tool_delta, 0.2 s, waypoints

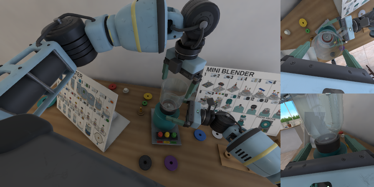R 143 417 290, -94 -1 35, 35 0 94, 110. L 131 280 295, 0 100 0, 55 0 -84, 109. Base. Head 22 48. Camera 558, 0 74 67, 100 0 0

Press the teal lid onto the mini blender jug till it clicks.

R500500465500500500500 L476504477500500493498 B500500500
